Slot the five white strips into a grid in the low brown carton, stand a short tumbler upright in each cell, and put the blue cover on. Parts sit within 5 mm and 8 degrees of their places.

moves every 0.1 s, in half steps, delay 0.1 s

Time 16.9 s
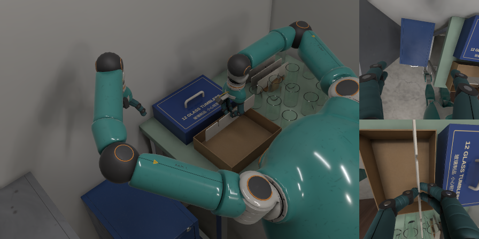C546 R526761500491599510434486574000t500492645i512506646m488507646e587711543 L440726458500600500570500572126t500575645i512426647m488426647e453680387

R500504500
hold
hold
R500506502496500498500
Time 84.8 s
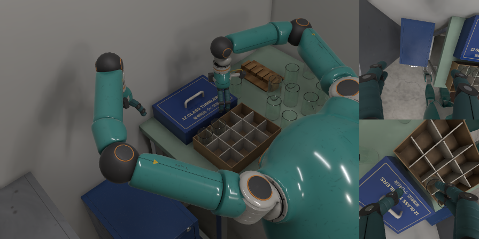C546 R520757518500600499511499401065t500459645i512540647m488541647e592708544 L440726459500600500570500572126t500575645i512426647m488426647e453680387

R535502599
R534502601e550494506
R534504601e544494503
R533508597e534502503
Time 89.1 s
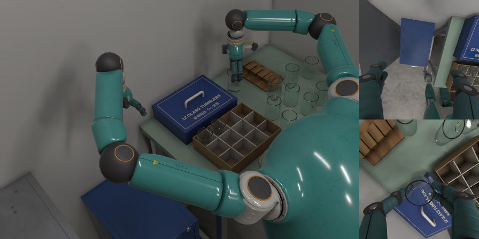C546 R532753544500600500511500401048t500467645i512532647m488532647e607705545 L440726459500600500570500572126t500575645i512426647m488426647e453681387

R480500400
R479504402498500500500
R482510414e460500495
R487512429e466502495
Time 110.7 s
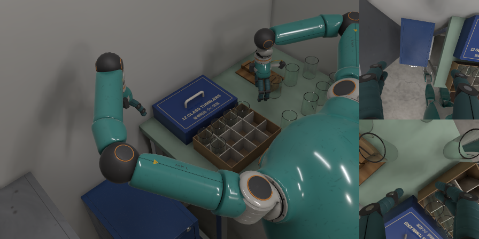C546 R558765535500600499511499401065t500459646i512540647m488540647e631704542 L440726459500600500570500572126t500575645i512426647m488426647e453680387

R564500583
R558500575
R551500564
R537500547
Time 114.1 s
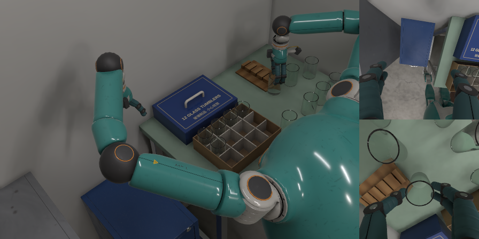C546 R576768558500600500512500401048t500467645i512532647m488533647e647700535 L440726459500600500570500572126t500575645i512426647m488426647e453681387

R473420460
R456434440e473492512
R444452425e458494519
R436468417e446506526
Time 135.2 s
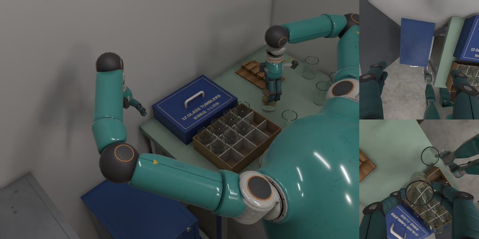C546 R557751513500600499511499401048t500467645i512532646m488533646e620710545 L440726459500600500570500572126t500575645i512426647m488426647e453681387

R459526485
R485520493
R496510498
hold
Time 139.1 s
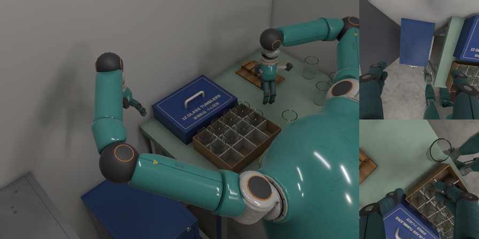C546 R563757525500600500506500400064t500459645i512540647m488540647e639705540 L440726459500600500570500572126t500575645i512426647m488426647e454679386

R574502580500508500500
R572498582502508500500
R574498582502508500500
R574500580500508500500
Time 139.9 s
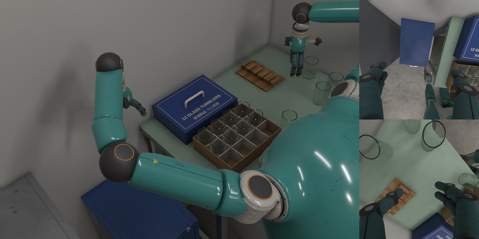C546 R594757559499600499494499400064t500459645i512540647m488540647e658687523 L440726459500600500570500572126t500575645i512426647m488426647e453680387

R574502580502508498500
R570510578500508498500
R563522571500506500500
R554530558502506500500
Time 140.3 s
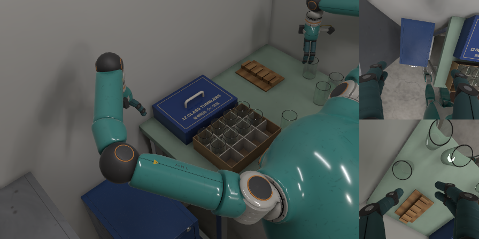C546 R612759579500600499487499401064t500459645i512540647m488540647e659688523 L440726458500600500570500572126t500575645i512426647m488426647e453680387

R531530535
R513528515
R504516504
hold
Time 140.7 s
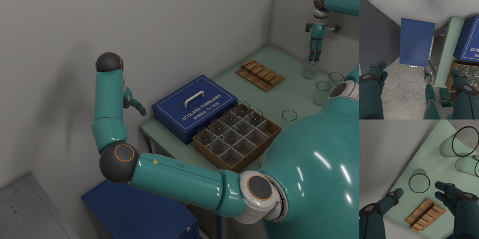C546 R618765585499600500485500401064t500459645i512540647m488540647e658690524 L440726459500600500570500572126t500575645i512426647m488426647e453680387

hold
R500508500
R502518498
R502532498
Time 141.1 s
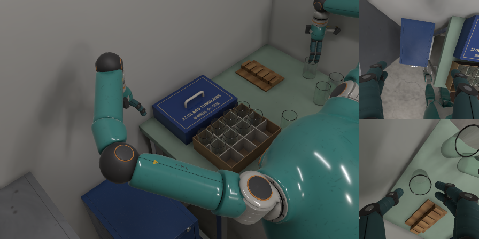C546 R618766585500600500485500401064t500459645i512540647m488540647e658690524 L440726459500600500570500572126t500575645i512426647m488426647e453680387

R500540498
R500534498
R500522500
R500512500
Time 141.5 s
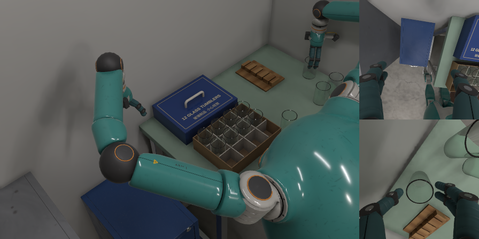C546 R618774585500600500485500401064t500459645i512540647m488540647e657692525 L440726459500600500570500572126t500575645i512426647m488426647e453680387

hold
hold
Rt500504500i500496500m500496500
Rt500512500i500488500m500488500
Rt500512500m500488500
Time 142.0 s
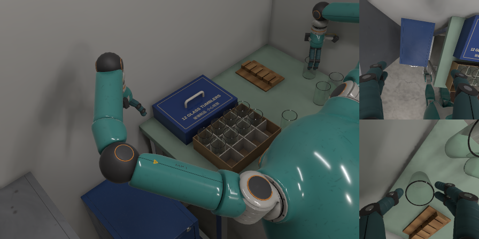C546 R618775585500600500485500401062t500460645i512539647m488539647e657692526 L440726459500600500570500572126t500575645i512426647m488426647e453680387

Rt500504500i500497500m500497500
Rt500506499i500496499m500496499
Rt500511497i500493498m500493498
Rm500492498
Rt500512497i500491498m500490498
Rt500511498
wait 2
R500486500
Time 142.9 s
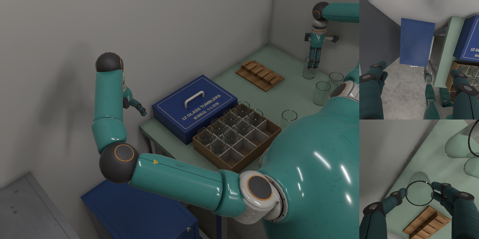C546 R618775585500600500485500401048t500467645i512532646m488533646e657692526 L440726459500600500570500572126t500575645i512426647m488426647e453680387

R500470500
R498444498
R493422491
R478416472
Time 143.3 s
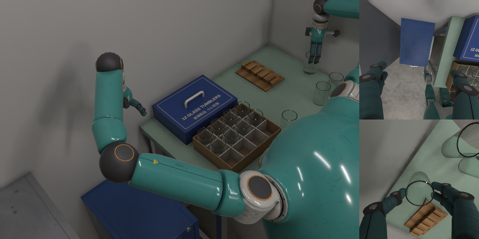C546 R617763584499600500485500401048t500467645i512532646m488533646e658689523 L440726459500600500570500572126t500575645i512426647m488426647e453680387

R464424451498498498500
R449442432498496500500
R438462421500494500500
R434476417498494500500
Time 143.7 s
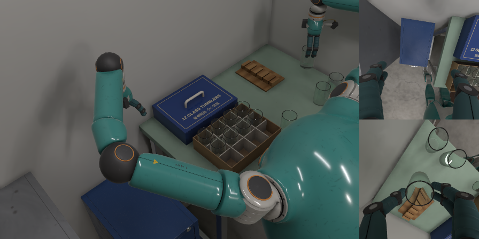C546 R609751573500600500487500401048t500467645i512532646m488533646e660684519 L440726459500600500570500572126t500575645i512426647m488426647e453680387

R432486415498494500500
R430496414498494500500
R430500414498494500500
R432500415498496502500
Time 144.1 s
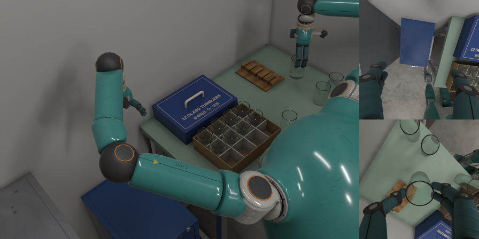C546 R594749554501600500492500400048t500467645i512532646m488533646e660683519 L440726459500600500570500572126t500575645i512426647m488426647e453680387

R432500413498496502500
R432500415498494500500
R430500414498494500500
R430500414498494500500e429566567
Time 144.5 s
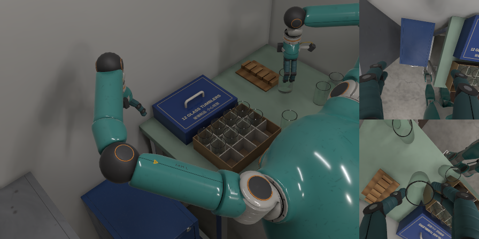C546 R577749532500600500496500400048t500467645i512532646m488533646e651696531 L440726459500600500570500572126t500575645i512426647m488426647e453680387

R432500415498494500500e409562563
R432498415500494500500e389558558
R430500414498496500500e378550549
R432500415498496500500e369530532
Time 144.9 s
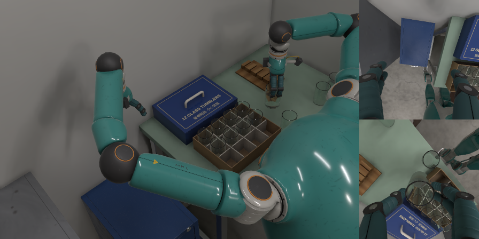C546 R564748515500600500501500400048t500467645i512532646m488533646e634706541 L440726459500600500570500572126t500575645i512426647m488426647e453680387

R432500413498494500500e374504518
R430498412e371492504
R430500412498496500500e370486492
R430500414498494500500e377476481
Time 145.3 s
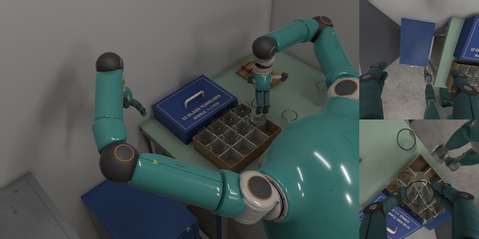C546 R548748496500600499504499400048t500467645i512532646m488533646e605709545 L440726459500600500570500572126t500575645i512426647m488426647e453680387

R432502417500494500500e380482471
R432502415500494502500e384492463
R434508417498494502500
R442520425
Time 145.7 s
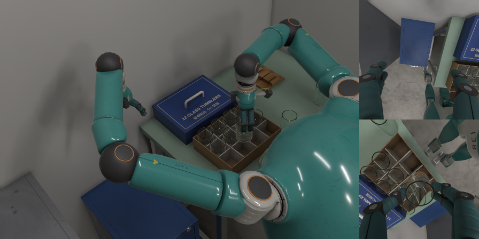C546 R533749476500600499509499400048t500467645i512532646m488533646e578705539 L440726459500600500570500572126t500575645i512426647m488426647e453680387

R451530438498496502500
R469530462
R487526485
R498516498500500500500
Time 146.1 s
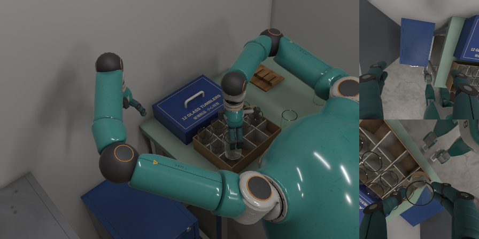C546 R524755465500600499511499401048t500467645i512532646m488533646e562708530 L440726458500600500570500572126t500575645i512426647m488426647e453680387

R500504500
hold
hold
R498510500500500502500
R498524500502500502500
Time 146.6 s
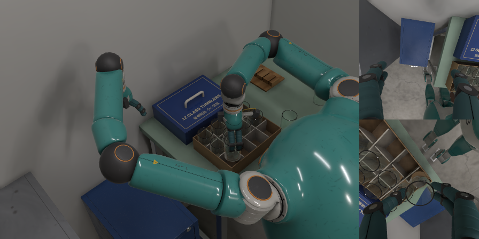C546 R524757465500600499511499401048t500467645i512532646m488533646e561709530 L440726459500600500570500572126t500575645i512426647m488426647e453680387

R498542500
R498554502
R500554502
R502546500
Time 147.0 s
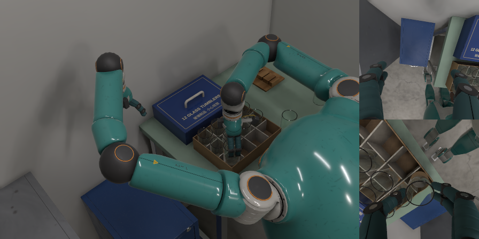C546 R524765465500600499511500401048t500467645i512532646m488533646e561715530 L440726459500600500570500572126t500575645i512426647m488426647e453681387

R502534500
R500520500
R500510500
hold
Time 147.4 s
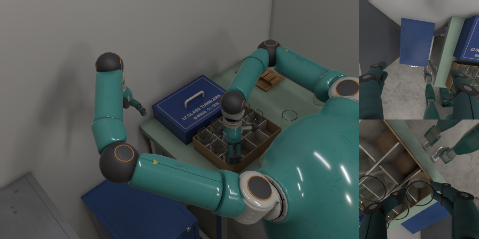C546 R524773465499600499511499401048t500467645i512532646m488533646e561720530 L440726459500600500570500572126t500575645i512426647m488426647e453680387

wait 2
Rt500506499i500496500m500495500
Rt500499500i500499500m500499500
Rt500498500i500502500m500502500
Rt500497500i500503500m500503500
Rt500497500i500504500m500504500
Rt500495500i500505500m500505500
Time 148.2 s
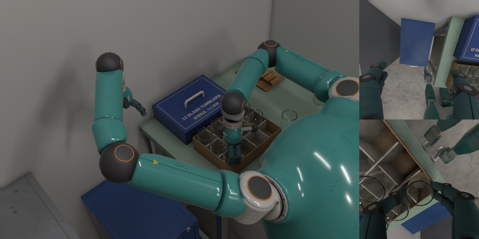C546 R524774465499600499511499401052t500465645i512534646m488535647e561720530 L440726459500600500570500572126t500575645i512426647m488426647e453681387

Rt500496500m500503500
hold
Ri500501500
hold
R500492500
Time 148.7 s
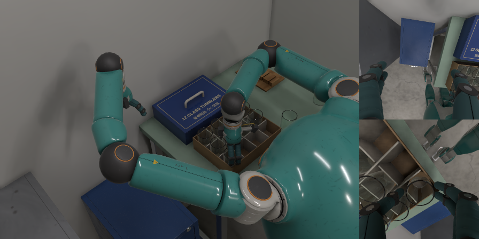C546 R524774465499600499511499401061t500460645i512538646m488538647e561720530 L440726459500600500570500572126t500575645i512426647m488426647e453680387

R500480500
R502460502t500498500i500502500m500502500
R506436506
R517432517m500502500
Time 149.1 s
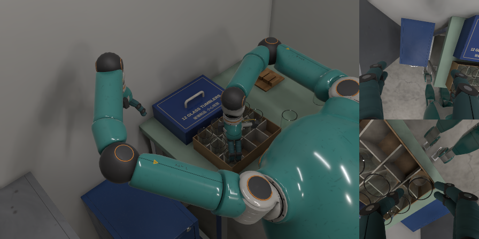C546 R524767465499600499511499401062t500460645i512539646m488539647e561717530 L440726459500600500570500572126t500575645i512426647m488426647e453681387

R530448532
R546472552e565478537
R561490567
R570498578
